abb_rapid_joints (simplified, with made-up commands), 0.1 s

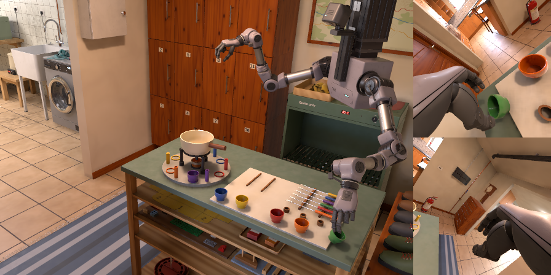R joints 60 26 100 28 -95 0, 644 -405 500, 46 -2 -89, 89 9 45, 30, tips 15 25 125, 22 69 125, 5 70 125, -11 40 66, -27 38 59. L joints 12 49 78 20 -67 35, 476 686 90, -10 10 -99, -74 -68 0, 64, tips 15 -7 124, 24 -86 126, 5 -87 125, -11 -40 66, -27 -37 59. Torso joints 731. Base. Camera 1269 1631 931, -24 -88 -41, -97 25 3
T_ROB_R: MoveAbsJ [60.0,26.0,100.0,28.1,-94.8,-0.2], v10, fine, tool0;
T_ROB_R: g_MoveTo 29.8;
T_ROB_R: Set_thumb [15.0,24.6,124.8];
T_ROB_R: Set_index [22.5,69.3,125.4];
T_ROB_R: Set_middle [5.0,69.5,125.4];
T_ROB_R: Set_ring [-11.3,40.1,66.1];
T_ROB_R: Set_little [-27.1,37.7,59.3];
T_ROB_L: MoveAbsJ [11.9,48.7,77.9,20.2,-67.4,35.4], v10, fine, tool0;
T_ROB_L: g_MoveTo 64.2;
T_ROB_L: Set_thumb [14.6,-7.2,124.4];
T_ROB_L: Set_index [24.1,-86.2,125.5];
T_ROB_L: Set_middle [5.0,-86.6,125.4];
T_ROB_L: Set_ring [-11.3,-39.9,66.1];
T_ROB_L: Set_little [-27.0,-37.4,59.4];
Set_torso [731.2];
Set_base [0.0,0.0,0.0];

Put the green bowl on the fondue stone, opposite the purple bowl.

T_ROB_R: g_MoveTo 29.9;
T_ROB_R: Set_thumb [15.1,24.5,124.7];
T_ROB_R: Set_index [22.1,69.4,125.3];
T_ROB_R: Set_middle [5.0,69.6,125.4];
T_ROB_R: Set_ring [-11.6,40.6,65.6];
T_ROB_R: Set_little [-27.1,37.6,59.0];
T_ROB_L: MoveAbsJ [11.6,48.5,77.7,19.9,-66.6,35.4], v20, fine, tool0;
T_ROB_L: Set_thumb [14.6,-6.7,124.4];
T_ROB_L: Set_index [24.5,-86.5,125.5];
T_ROB_L: Set_middle [5.0,-86.3,125.5];
T_ROB_L: Set_ring [-11.3,-39.9,66.2];
T_ROB_L: Set_little [-27.3,-37.3,58.9];
Set_base [0.2,0.2,0.0];
